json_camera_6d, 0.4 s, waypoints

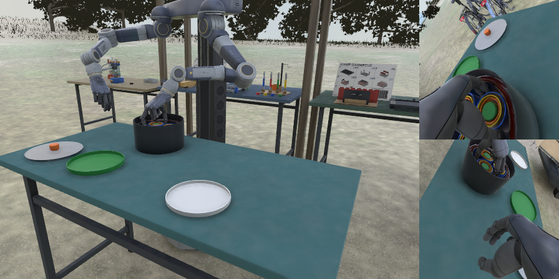R -500 -156 1369, -11 89 45, 61 41 -68, 30, tips 15 24 125, 24 69 125, 6 69 125, -10 40 66, -21 39 60. L -236 -67 1254, 3 96 28, 86 -17 48, 70, tips 15 -4 124, 23 -89 125, 6 -89 125, -10 -43 56, -22 -42 50. Base. Camera 426, 0 -95 -32
{"right": {"position": [-0.500, -0.156, 1.369], "rotation": [0.787, -0.199, 0.583, 0.607, 0.413, -0.679], "gripper": 0.030, "thumb": [0.015, 0.024, 0.125], "index": [0.024, 0.069, 0.125], "middle": [0.006, 0.069, 0.125], "ring": [-0.010, 0.040, 0.066], "little": [-0.021, 0.039, 0.060]}, "left": {"position": [-0.236, -0.067, 1.254], "rotation": [-0.504, -0.230, 0.833, 0.863, -0.168, 0.476], "gripper": 0.070, "thumb": [0.015, -0.004, 0.124], "index": [0.023, -0.089, 0.125], "middle": [0.006, -0.089, 0.125], "ring": [-0.010, -0.043, 0.056], "little": [-0.022, -0.042, 0.050]}, "base": [0.000, 0.000, 0.000]}

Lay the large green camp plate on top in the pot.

{"right": {"position": [-0.501, -0.154, 1.370], "rotation": [0.787, -0.199, 0.584, 0.607, 0.413, -0.678], "gripper": 0.030, "thumb": [0.015, 0.024, 0.125], "index": [0.024, 0.070, 0.125], "middle": [0.006, 0.069, 0.125], "ring": [-0.010, 0.040, 0.067], "little": [-0.021, 0.039, 0.060]}, "left": {"position": [-0.236, -0.092, 1.246], "rotation": [-0.507, -0.229, 0.831, 0.861, -0.169, 0.479], "gripper": 0.079, "thumb": [0.015, 0.000, 0.124], "index": [0.024, -0.094, 0.125], "middle": [0.006, -0.094, 0.125], "ring": [-0.010, -0.041, 0.064], "little": [-0.021, -0.039, 0.057]}, "base": [0.000, 0.000, 0.000]}
